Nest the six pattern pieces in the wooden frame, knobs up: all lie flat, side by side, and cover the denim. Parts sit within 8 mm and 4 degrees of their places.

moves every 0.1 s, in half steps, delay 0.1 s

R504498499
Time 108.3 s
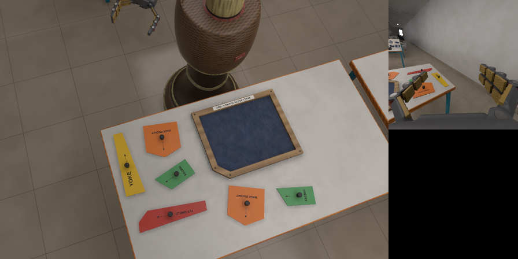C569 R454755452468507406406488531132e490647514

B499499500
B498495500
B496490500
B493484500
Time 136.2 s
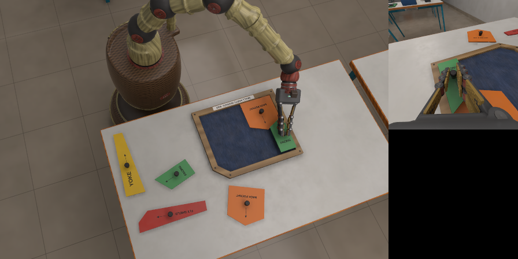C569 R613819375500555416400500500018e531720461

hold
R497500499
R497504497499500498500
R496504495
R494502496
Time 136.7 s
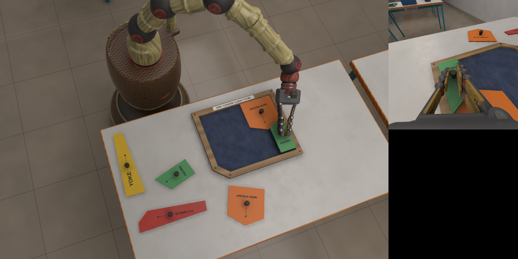C569 R613820375500555416400500500018e531721460

R495506498
R496510499
R498510501
R498508501
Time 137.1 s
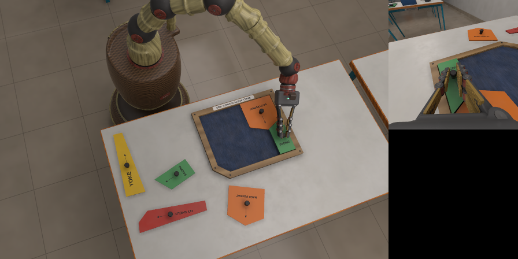C569 R613822374500555416400500500018e532722460

R499504503
R499500503
R499498503
R498500501
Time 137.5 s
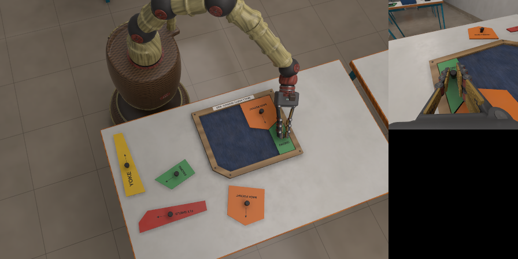C569 R613824374500555416400500500018e533723460

hold
hold
hold
R498498501500500500518
hold
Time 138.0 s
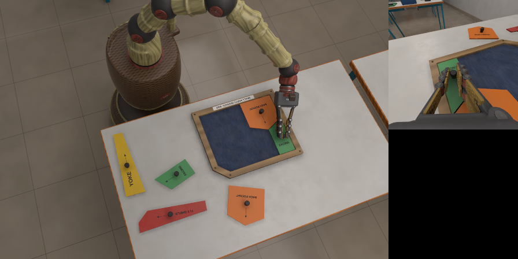C569 R613824374500555416400500500018e533723459

hold
hold
hold
hold
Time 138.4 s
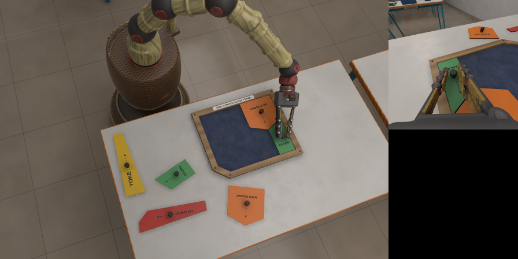C569 R613825374500555416400500500032e533724459

hold
hold
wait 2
R496476501499500498506
R496456499
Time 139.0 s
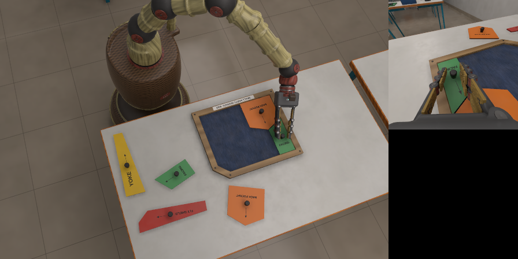C569 R613825374500555416400500500036e533723459

R486444496500502500500
R469448492502508499500
R444452480502514499500
R417458470502520499500
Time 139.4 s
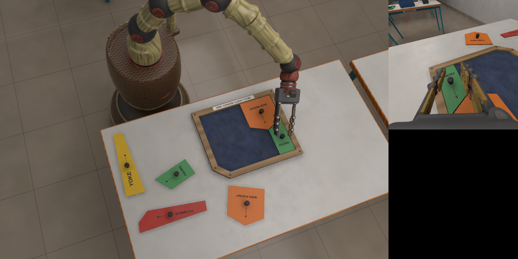C569 R609814373498555416400501503042e529718460

R398470464500526500500
R391480462500528500500
R390488461503530501500
R390490459503530501500
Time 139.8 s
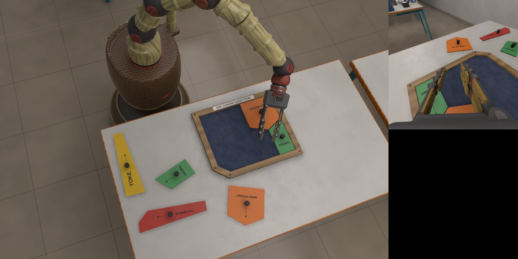C569 R589809365483556419402501521042e521713458

R388496459503530501500
R386498460500530500500
R386498460500530500500
R388496459502528499500
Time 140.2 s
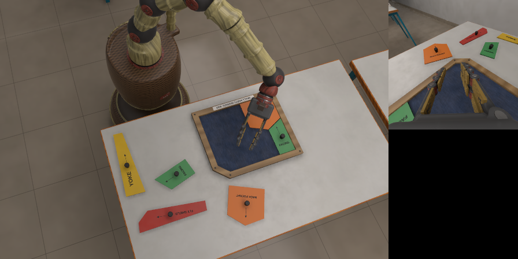C569 R565809357467557425409501541042e514710453

R390494459502528499500
R388498461500530500500
R390498461500530500500
R390500461502528499500
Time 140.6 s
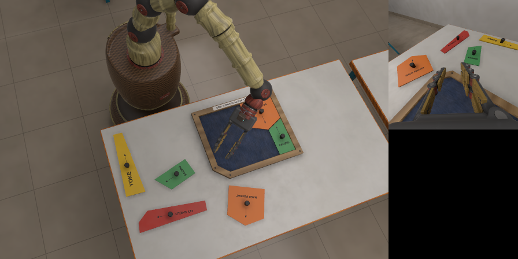C569 R542809348453558434419501559042e508708448

R390502459502528499500
R388506461500528500500
R393512462500528500500
R402520465500526500500
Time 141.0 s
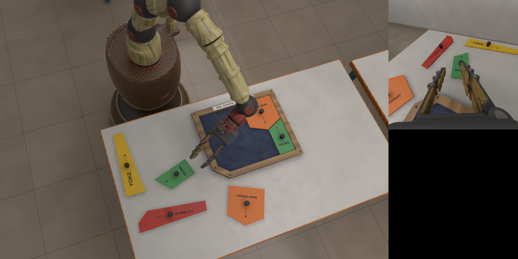C569 R519810339441559445432501574042e502709441

R425528474500520500500
R450532484500512500500
R476524492
R490512497500502500500
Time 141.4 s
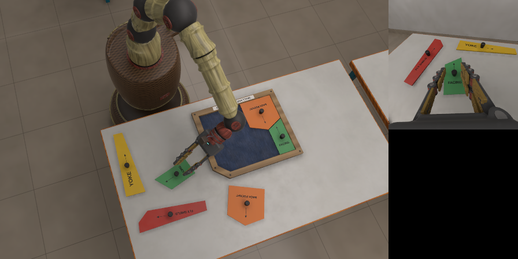C569 R505817334434559453442500582042e499712433

R498504501
hold
hold
hold
R491506499
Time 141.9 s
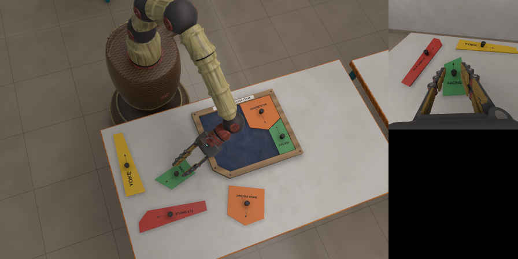C569 R505818334434559454443500582042e499713432

R485518495498500501500
R479528488499500503500
R478532487499500503488
R482526492
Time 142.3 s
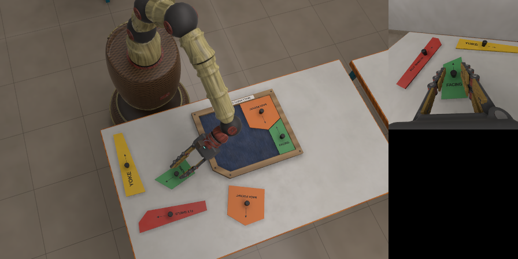C569 R502823332433558453443500582042e500715430

R488516496
hold
hold
R498498501
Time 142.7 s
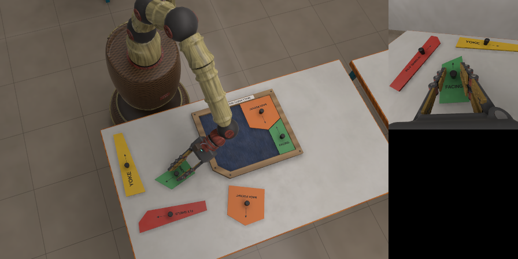C569 R501826331433558453443500582036e500717428

R498498501500500500468
hold
hold
hold
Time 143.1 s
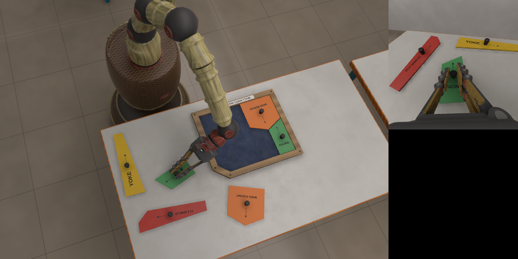C569 R501826331433558453443500582020e500717428

hold
hold
hold
hold
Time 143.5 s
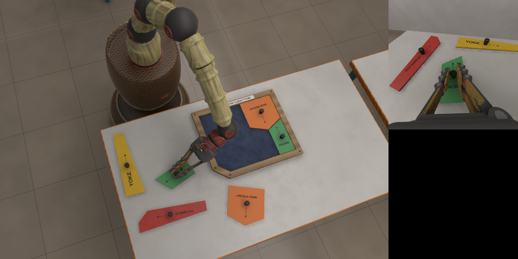C569 R501826331433558453443500582019e500717428

hold
hold
R498478501
R498458501
R499440503
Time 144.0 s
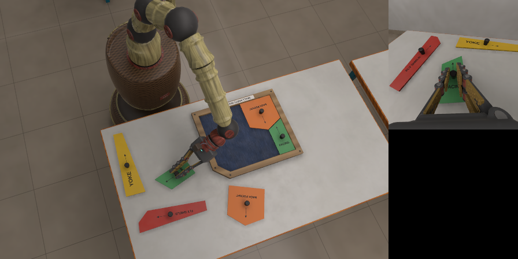C569 R501825331433558453443500582018e500716428

R502438506500498500500
R517442517500490500500
R530452532500482500500
R547462549500472500500
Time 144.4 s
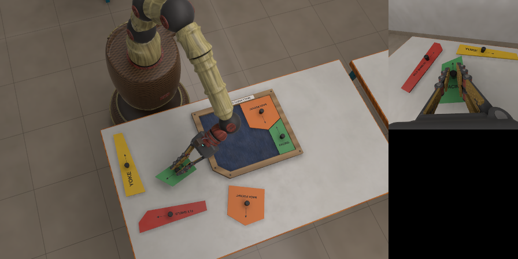C569 R502813333435558451440500580018e496710434

R560472561502466499500
R567482568502462499500
R566488566502462499500
R565494564502462499500
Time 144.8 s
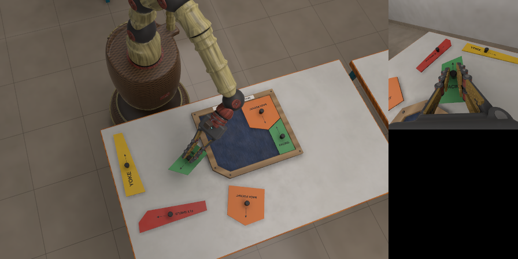C569 R514808345448558437423500564018e493703448

R565496564502462499500
R564498566502460499500
R566496566501460497500
R566498566501460497500
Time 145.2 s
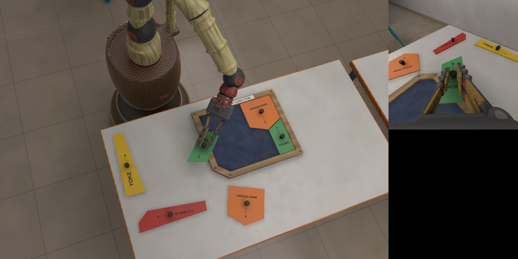C569 R529807358467558425408500540018e489698460

R566498566502462499500
R566498566502462499500
R567500563502460499500
R565504564502460499500
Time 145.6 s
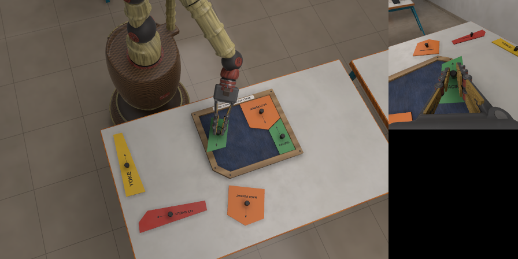C569 R543807372490559420401500513018e484696469

R565508564502460499500
R565512562502462499500
R559520558502464499500
R545530543502472499500
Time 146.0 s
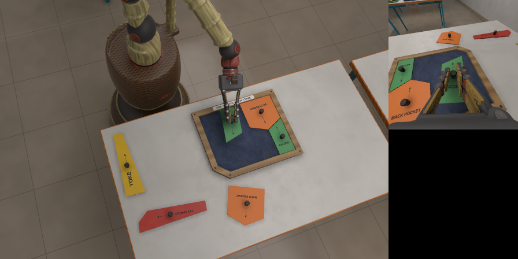C569 R557809386512559420401500484018e481695474

R532536529500480500500e525508493
R515532514500490500500
R504524505
R498512501
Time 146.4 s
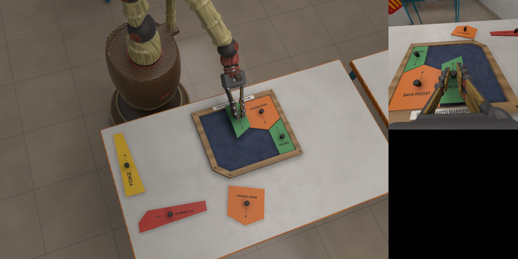C569 R565816393524559423405499470018e484697474

R498502501
hold
hold
hold
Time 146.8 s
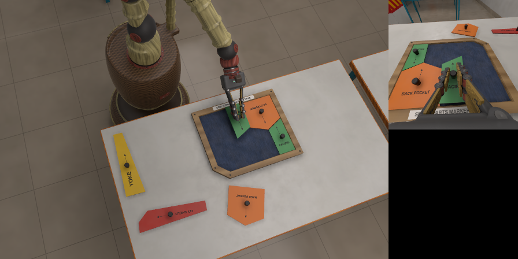C569 R565818393524560423405499469018e485698473

R496506501497498499500
R497514503497496497500
R496518501
R498514501
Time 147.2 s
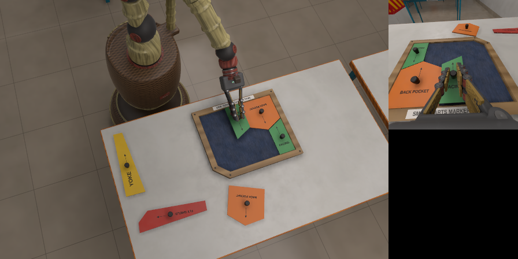C569 R565821393526558423405500468018e486699473

R498510501
R498508501
R498504505
R500502506
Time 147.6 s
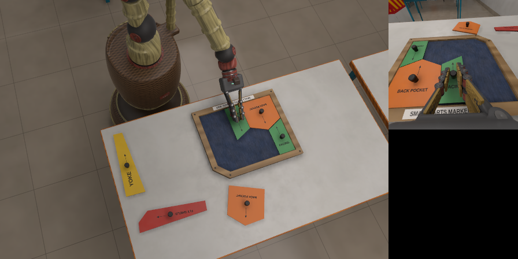C569 R565824393526558423405500468018e488701472

hold
R499500503
hold
R498498501500500500500
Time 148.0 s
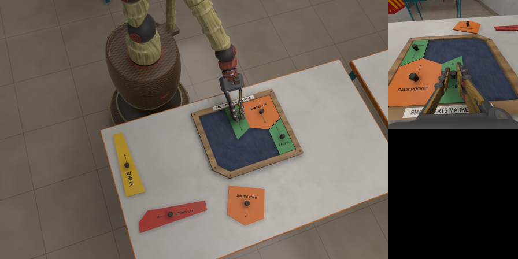C569 R565824394526558423405500468018e489701472

hold
hold
R498498501500500500518
hold
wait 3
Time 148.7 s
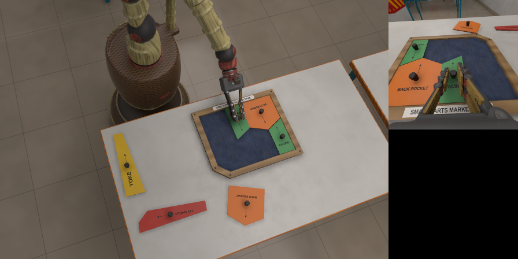C569 R566825394526558423405499468025e489701472

hold
hold
hold
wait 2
R496480501500500500506
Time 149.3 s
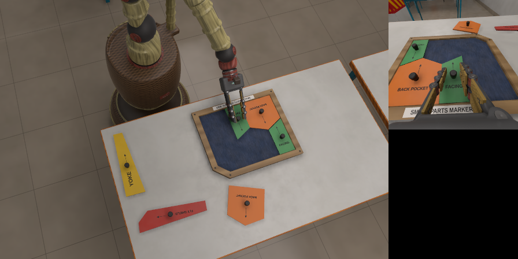C569 R566824394526558423405500468037e489701472

R496462499
R490448491500502500500
R482448479500504500500
R467452456500508500500
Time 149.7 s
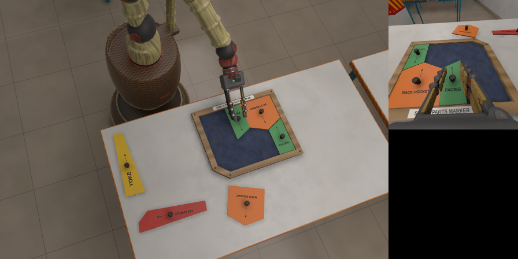C569 R564817393525558423405499469040e485698473

R452460436500510500500
R440472422500512500500
R436480415499512498500
R432486412497514499500
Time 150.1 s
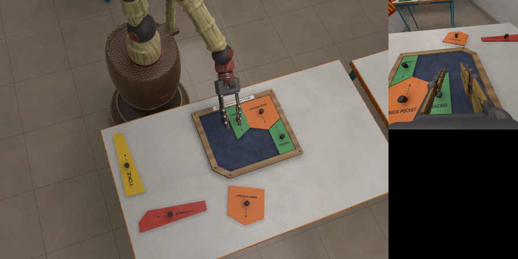C569 R555810379520558421403500475042e479695473

R432490412498514501500
R432494412498514501500
R432496412500514500500
R430498412500516500500
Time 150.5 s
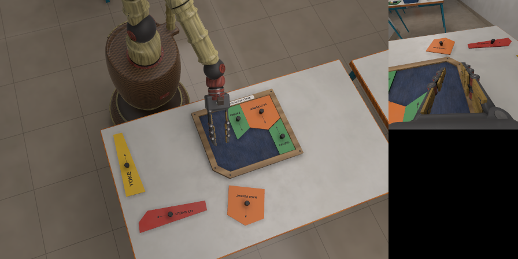C569 R541809360513558420401500485042e477696468

R432498412498516501500
R432498412498514501500
R432496412498514501500
R430496412498514501500
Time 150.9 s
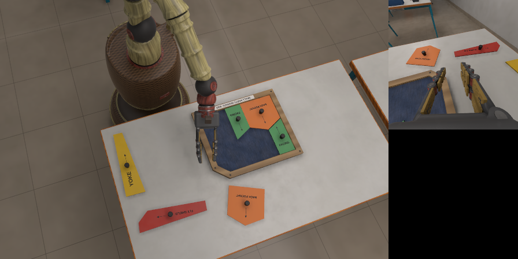C569 R527809341504558419400500495042e477698460

R432498412497514499500
R434500411499514498500
R434502411498514501500
R435502413498514501500
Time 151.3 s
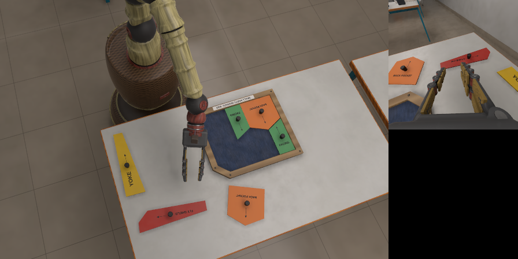C569 R513809322497558419400500504042e478700450

R436508415498514501500
R437514418498514501500
R443522425498512501500
R459528445498510501500
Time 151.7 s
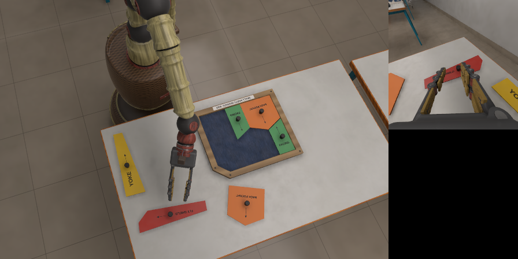C569 R500812304489558419401500514042e478705437

R473530465
R486522486
R497512497499502498500
R501504502
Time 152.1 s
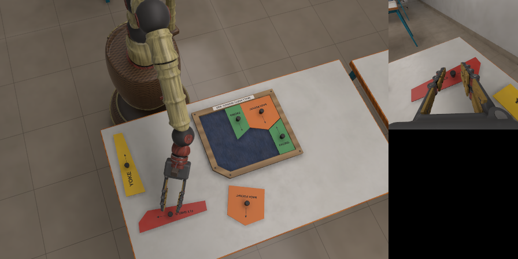C569 R495818297486557419402500517042e478710429

hold
hold
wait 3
R501496504
hold
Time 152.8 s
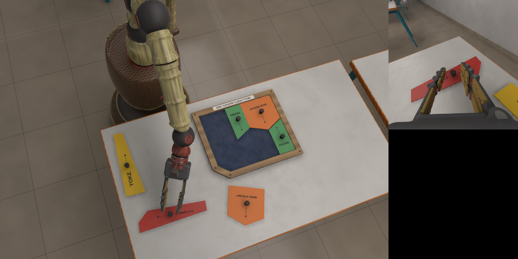C569 R495818297486558420402501518043e478711429

R501496504
hold
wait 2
R500506494499500503500
R499518485
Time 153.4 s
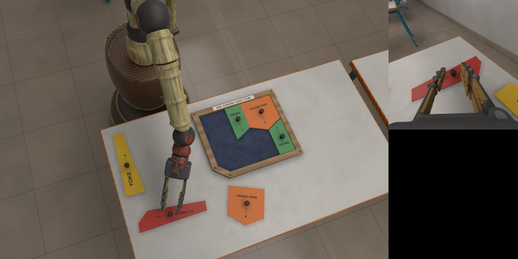C569 R495818297486558420402501518042e478711429

R497530480499498503500
R494530479498498501488
R495524485
R497514491
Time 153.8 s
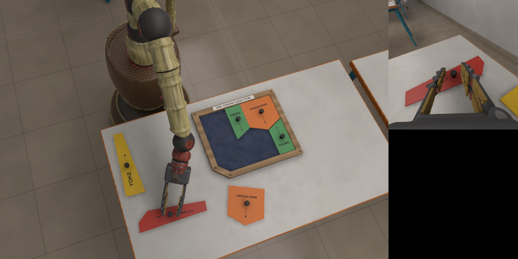C569 R495824293485557419402499517042e479715424

hold
hold
R501496502
R501498502500500500470
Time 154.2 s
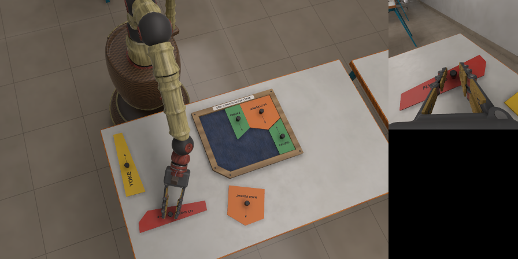C569 R494826292485557419402499517030e479717422

hold
hold
hold
hold
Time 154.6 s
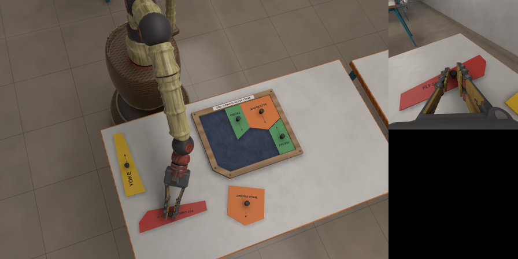C569 R495827292485557419402499517019e479718422

hold
hold
hold
hold
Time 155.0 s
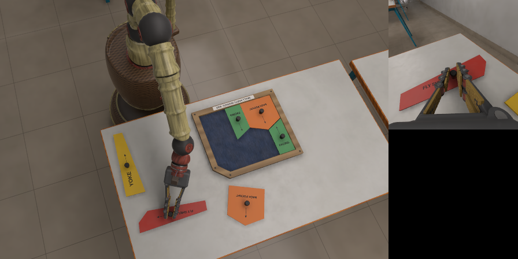C569 R495827292485557419402499517018e479717422

hold
R499476503
R499456503
R501438502
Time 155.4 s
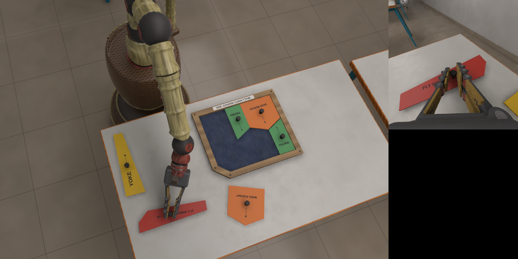C569 R495824292485557419401499517018e479717423

R503436503501498502500
R514442504500490500500
R526450508500480500500
R538462512498472501500
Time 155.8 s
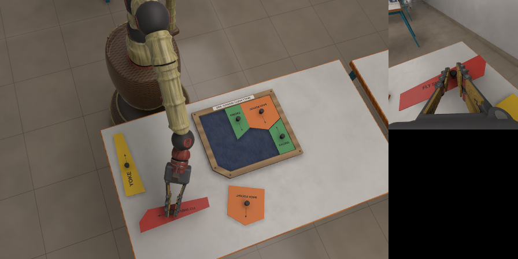C569 R497813292489557419401499512018e477710427

R548470515498466501500
R552480520500462500500
R549486525499460498500
R541492526499464498500
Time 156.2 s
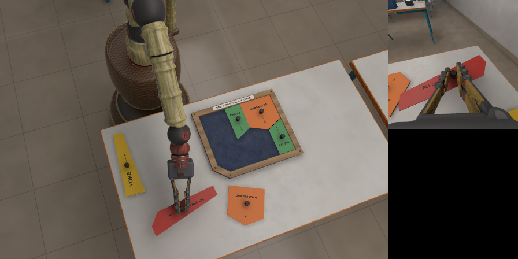C569 R507808295510557418401499488018e474709434

R531496527502470499500
R528496526502472499500
R535498532500468500500
R538498542500464500500
